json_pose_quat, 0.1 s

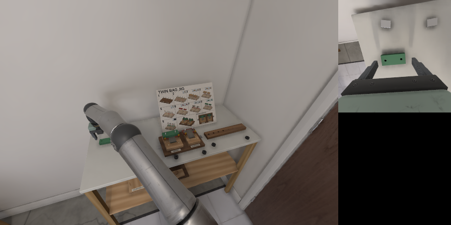R 706 319 53, 13 -1 -99, -6 -100 0, 96. Base. Camera 15 123 677, 77 -25 -59, -31 -95 0
{"arm": {"position": [0.706, 0.319, 0.053], "rotation": [0.003, 0.997, -0.029, 0.067], "gripper": 0.096}, "base": [0.000, 0.000, 0.000]}

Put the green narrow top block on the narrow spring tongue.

{"arm": {"position": [0.709, 0.324, 0.052], "rotation": [0.001, 0.997, -0.028, 0.069]}}
